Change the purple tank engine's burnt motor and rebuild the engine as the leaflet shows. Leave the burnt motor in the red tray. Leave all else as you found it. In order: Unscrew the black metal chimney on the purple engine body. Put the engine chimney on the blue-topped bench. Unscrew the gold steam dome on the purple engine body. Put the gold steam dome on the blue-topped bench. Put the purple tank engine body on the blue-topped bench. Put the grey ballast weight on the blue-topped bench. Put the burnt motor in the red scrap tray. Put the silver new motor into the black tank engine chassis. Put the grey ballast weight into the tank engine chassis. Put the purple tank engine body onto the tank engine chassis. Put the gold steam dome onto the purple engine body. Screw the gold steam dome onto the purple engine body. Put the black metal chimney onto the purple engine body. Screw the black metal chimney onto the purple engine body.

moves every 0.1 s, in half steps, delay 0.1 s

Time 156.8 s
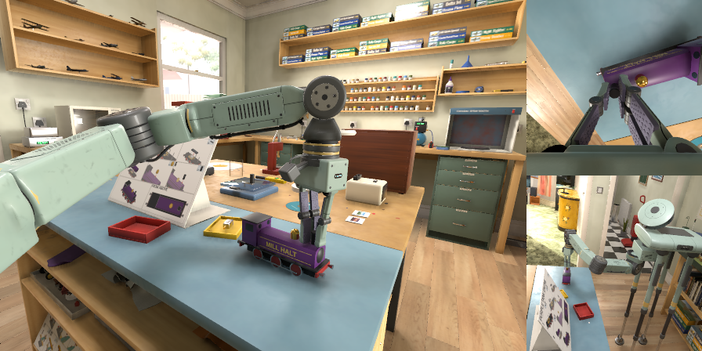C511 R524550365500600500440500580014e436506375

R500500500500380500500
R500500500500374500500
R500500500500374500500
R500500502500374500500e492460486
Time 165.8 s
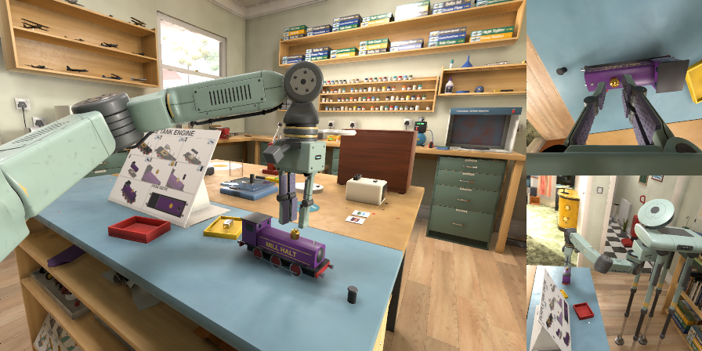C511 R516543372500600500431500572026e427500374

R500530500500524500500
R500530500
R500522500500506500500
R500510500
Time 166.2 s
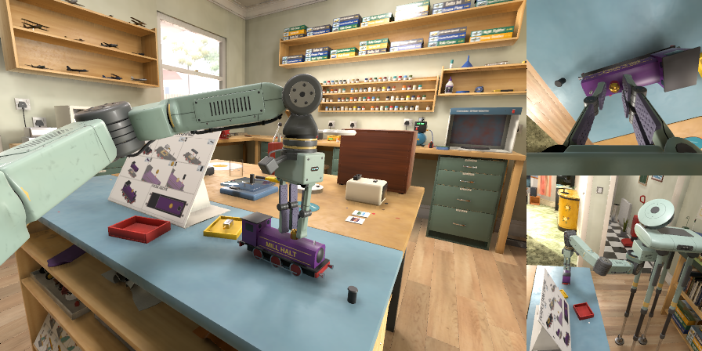C511 R516549372500600500443500582026e427504375

hold
hold
R500500500500500500474
hold
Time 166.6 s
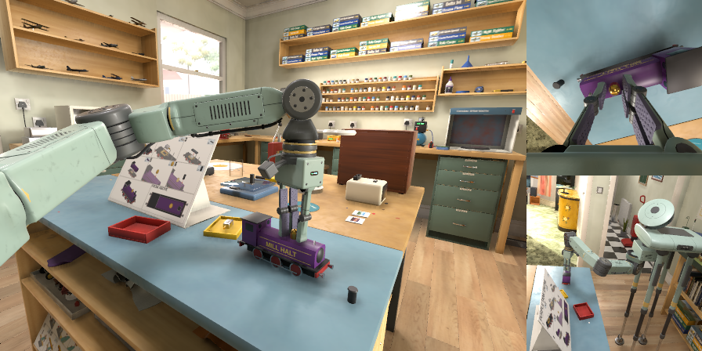C511 R516550372500600500443500582026e427505375

hold
hold
hold
hold
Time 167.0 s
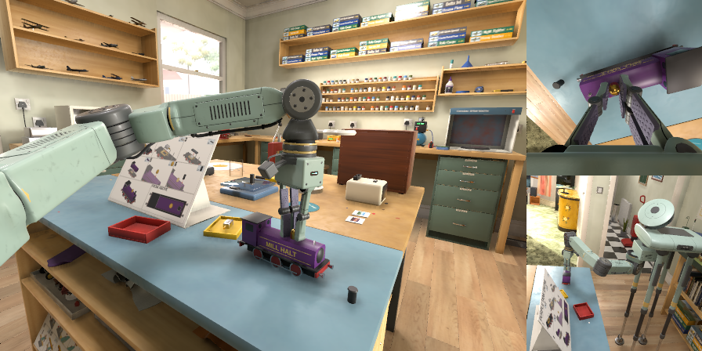C511 R516550372500600500443500582016e427505375

hold
hold
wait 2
R500504500
R500506500500492500500
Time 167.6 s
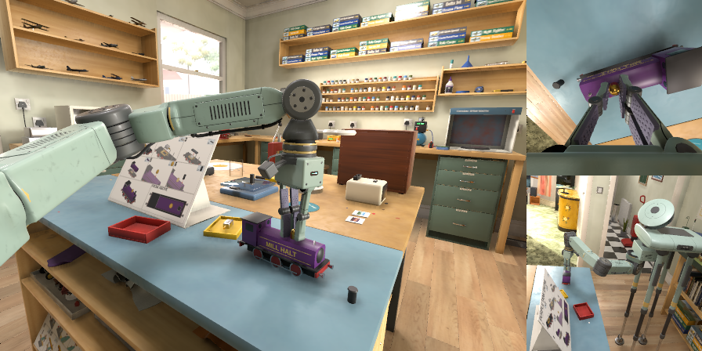C511 R516550372500600500443500582015e427505375

R500508500500454500500
R500508500500410500500
R500508500500388500500
R500508500498386500500e492470490
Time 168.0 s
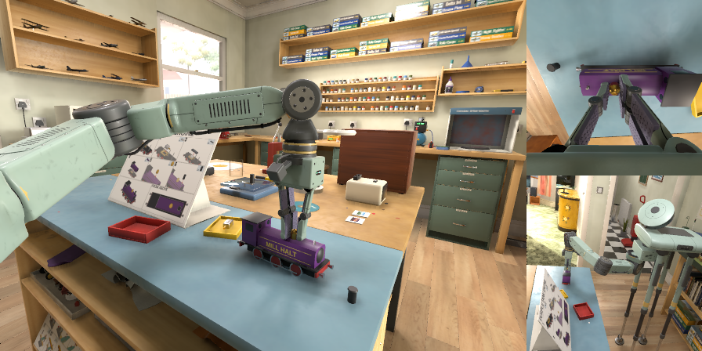C511 R516550372500600500410500544015e426502374

R500506500498412500500e494472491
R498506500500442500500
R498506500500456500500
R498506500500460500500
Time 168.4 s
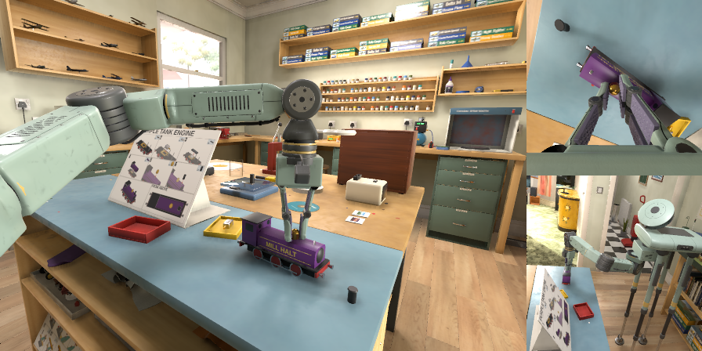C511 R516550372500600500400500500015e425497373

R500506500498462500500
R500504500498456500500
R498504500498430500500e500506502
R498502500500402500500e500504502
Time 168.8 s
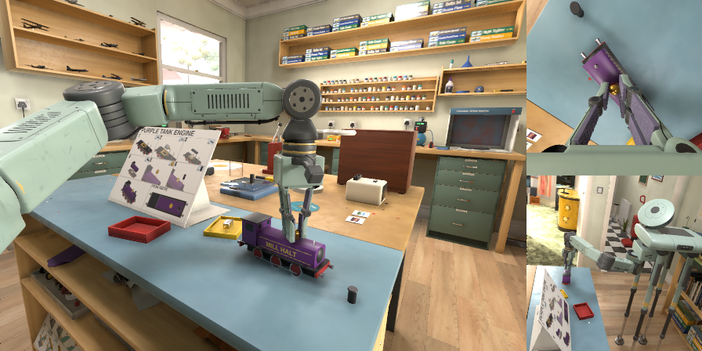C511 R516550372500600500405500470015e425495372

R498502500500386500500e502506502
R498500500500382500500e500502500
R498500500498382500500e500498498
R498500500498382500500e500504502
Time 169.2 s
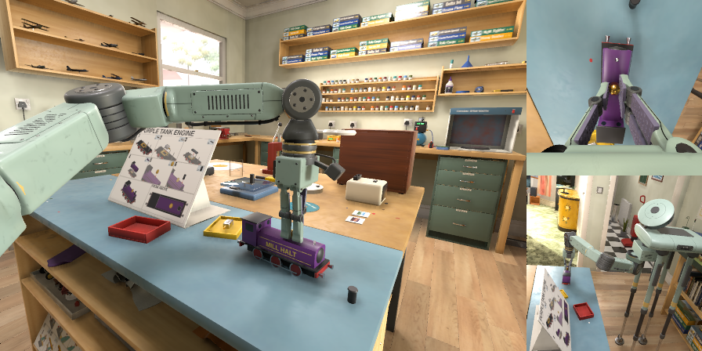C511 R516550372500600500454500411015e425496372

R498500500500384500500
R500500500500382500500e500500500
R500500500500382500500e500502500
R498500500498382500500e500500500
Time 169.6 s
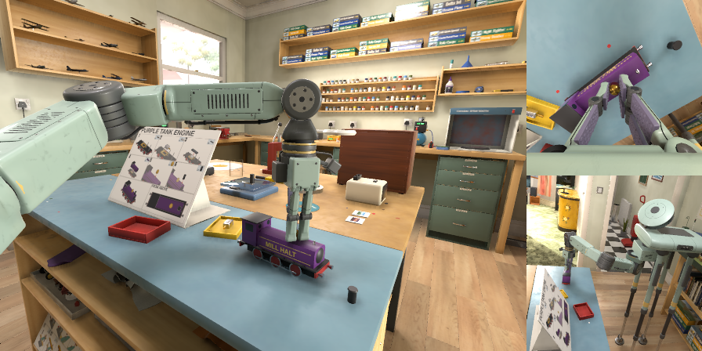C511 R515550372500600500544500410015e425496372

R498500500500382500500e500502502
R500500500500386500500
R500500500500386500500e500506502
R500500500500382500500e500502500
